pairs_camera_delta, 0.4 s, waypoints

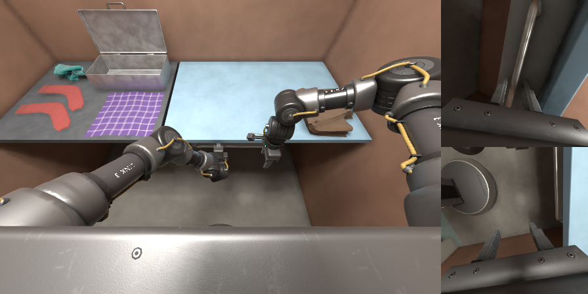R 195 51 695, 0 54 84, 0 -84 54, 61. L -9 -7 883, 0 -59 81, 0 -81 -59, 30. Base. Head 0 57. Camera 1506, 0 -54 -84

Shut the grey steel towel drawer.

R: position x=+0 y=+0 z=+0 | L: position x=-1 y=+18 z=-26 grip=+10
